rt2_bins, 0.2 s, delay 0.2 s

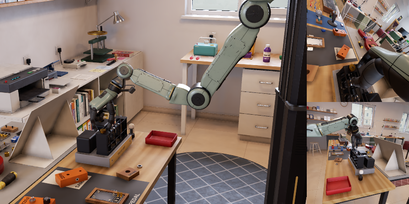R 696 -20 174, 0 1 -100, 86 50 0, 24, tips 20 27 148, 19 88 150, 8 52 89, -13 48 80. Base. Camera 382 1571 839, 5 -94 -32, -100 -6 0

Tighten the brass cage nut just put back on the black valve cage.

0 120 143 128 128 128 128 203 128 128 128 128 128 128 128 128 128 128 128 128 128 128 128
